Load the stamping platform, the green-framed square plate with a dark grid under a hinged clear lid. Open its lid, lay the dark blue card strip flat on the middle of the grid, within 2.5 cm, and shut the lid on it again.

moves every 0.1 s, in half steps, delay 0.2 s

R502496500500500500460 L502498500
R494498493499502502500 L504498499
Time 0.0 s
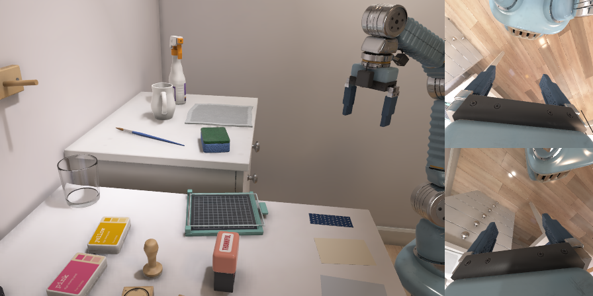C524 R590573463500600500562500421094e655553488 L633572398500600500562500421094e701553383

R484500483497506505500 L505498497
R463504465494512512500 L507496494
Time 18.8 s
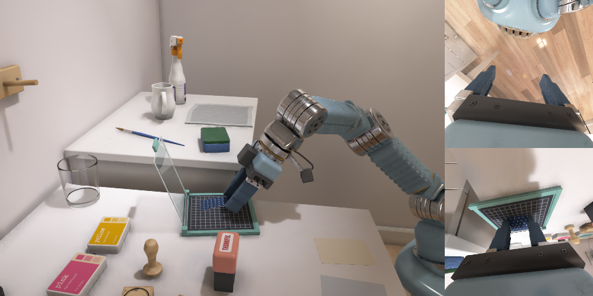C524 R505602409444583496506500400038e593580462 L644572385500600500562500421094e713552375

hold
hold
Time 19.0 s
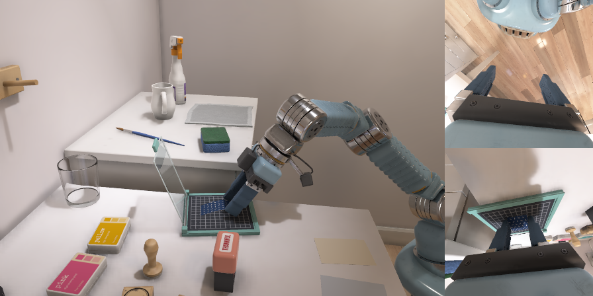C524 R505604409444583496507500400040e592581464 L644572385500600500562500421094e713552375

hold
hold
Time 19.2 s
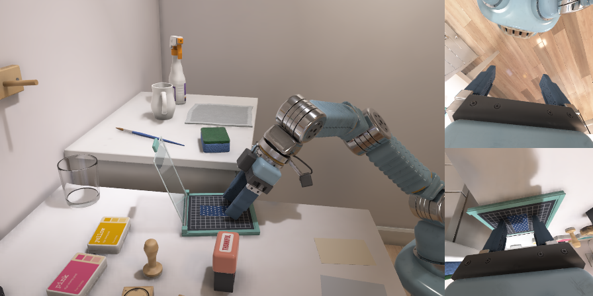C524 R505604409444583496507500400054e592581464 L644572385500600500562500421094e713552375

hold
R502486500499500504500
R500472500498500511500
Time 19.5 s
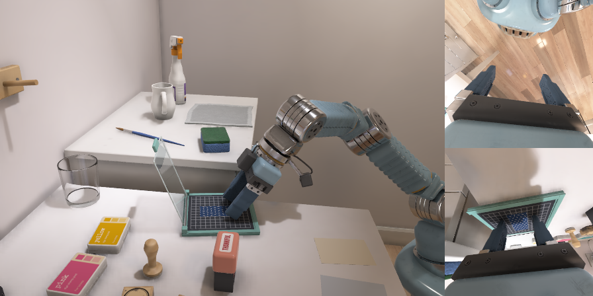C524 R505604409444583496507500400054e592581464 L644572385500600500562500421094e713552375

R494452499498500519500
R484436500498502527500
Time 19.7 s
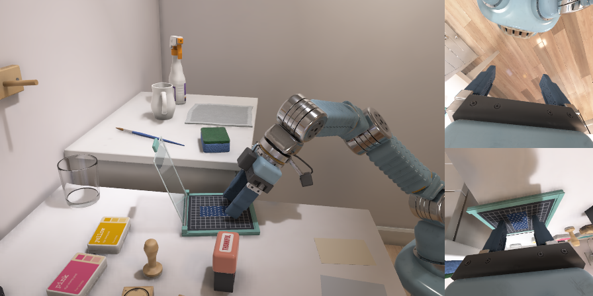C524 R505602409442581495507499400054e593580465 L644572385500600500562500421094e713552375

R473436498498500535500
R465440498497500540500
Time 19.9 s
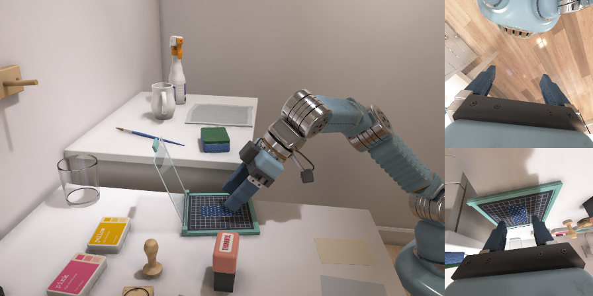C524 R504598409437578495507499400054e594579465 L644572385500600500562500421094e713552375

R458448497497500540500
R456448496497500540500
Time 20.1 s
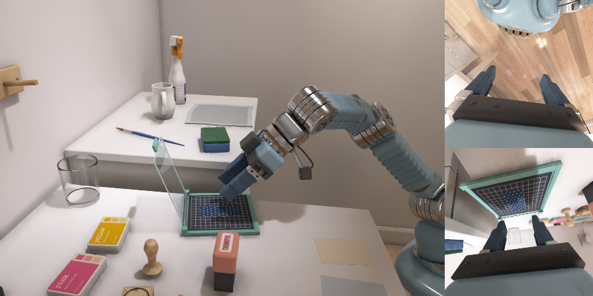C524 R499590408425566495507500400054e596576466 L644572385500600500562500421094e713552375

R458450495497500540500
R458448497497500540500
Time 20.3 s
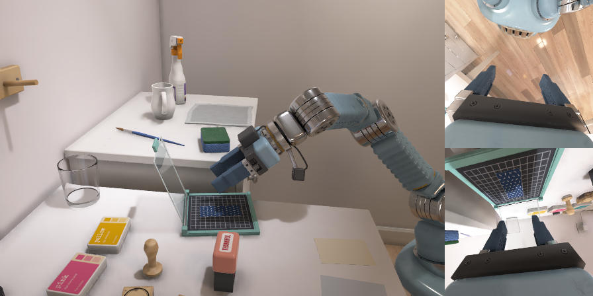C524 R495585408417555494507500400054e597575467 L644572385500600500562500421094e713552375

R460450497497500538500
R460448495497500540500
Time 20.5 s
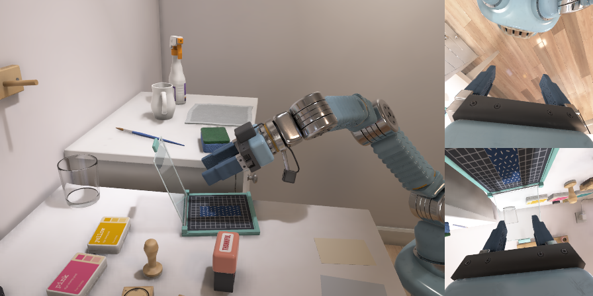C524 R490581408410543494507500400054e597575467 L644572385500600500562500421094e713552375

R460448495497500540500
R460450497497500540500e484516493
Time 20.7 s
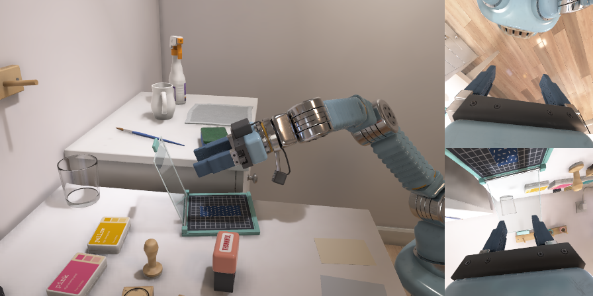C524 R486576407405531494507499400054e597576466 L644572385500600500562500421094e713552375

R465454498498500535500
R471460499497500531500
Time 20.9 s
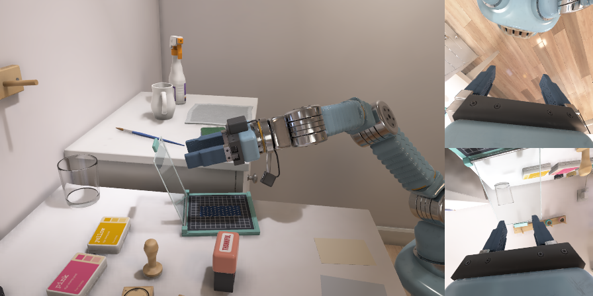C524 R481571407402518493507499400054e596577465 L644572385500600500562500421094e713552375

R481470498497500523500
R490480500499500515500
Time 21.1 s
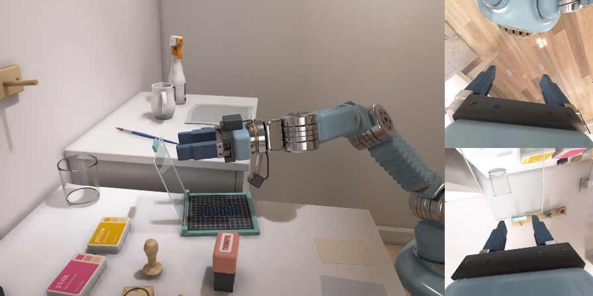C524 R478567407400507493507499400054e594578464 L644572385500600500562500421094e713552375

R498486500
R500492500
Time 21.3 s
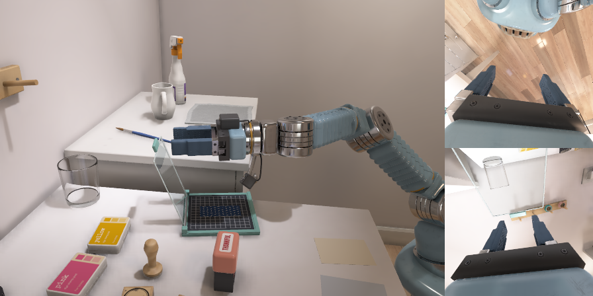C524 R477566407400502493507499400054e594579464 L644572385500600500562500421094e713552375

R502496500500500502500
hold
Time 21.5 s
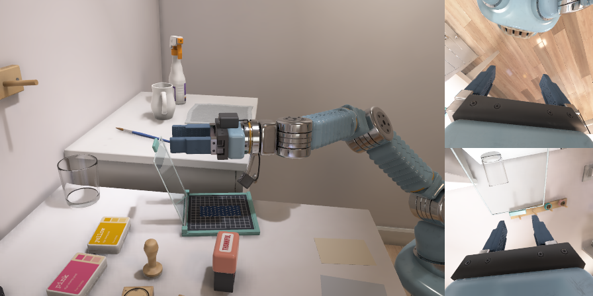C524 R476565407400501493507500400054e593579464 L644572385500600500562500421094e713552375

hold
hold
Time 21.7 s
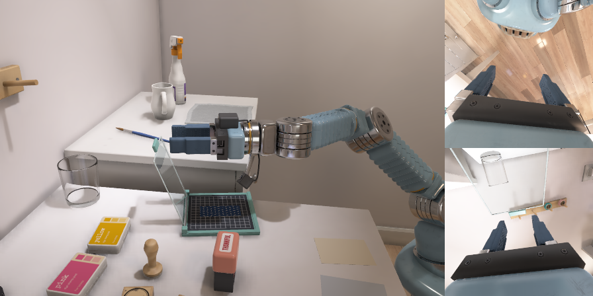C524 R476565407400500493507500400054e593579464 L644572385500600500562500421094e713552375

R492496500
R479496499
R469496497
